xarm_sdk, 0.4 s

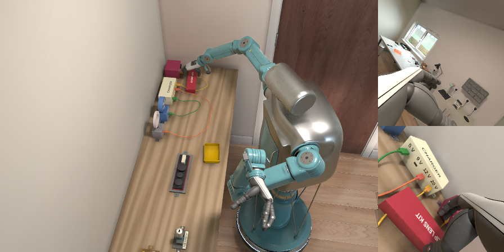R 374 -760 62, -3 -26 -96, 96 -27 4, 67, tips 15 6 125, 21 87 125, 4 88 126. L 394 482 561, 74 66 -15, 66 -75 -4, 96, tips 15 12 123, 21 -106 124, 4 -106 125. Base. Camera 634 1013 1691, -8 -64 -77, -98 17 -4
right.set_servo_cartesian([373.6, -760.4, 61.7, 177.4, 15.1, 73.7])
right.set_gripper_position(589)
right.move_thumb(15.4, 6.0, 124.5)
right.move_index(21.1, 87.3, 125.4)
right.move_middle(3.9, 87.7, 125.5)
left.set_servo_cartesian([393.5, 482.0, 561.2, -166.8, -80.9, 28.5])
left.set_gripper_position(850)
left.move_thumb(15.2, 12.0, 123.1)
left.move_index(21.2, -105.6, 124.3)
left.move_middle(4.0, -106.2, 125.3)
base.move(0.0, 0.0, 0.0)

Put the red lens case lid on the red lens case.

right.set_servo_cartesian([374.1, -759.9, 36.7, 177.4, 15.0, 73.7])
right.set_gripper_position(566)
right.move_thumb(15.4, 8.0, 124.5)
right.move_index(21.1, 85.4, 125.4)
right.move_middle(3.8, 84.7, 125.5)
left.set_servo_cartesian([393.8, 482.2, 561.4, -166.7, -80.9, 28.5])
base.move(-0.1, -0.2, 0.0)
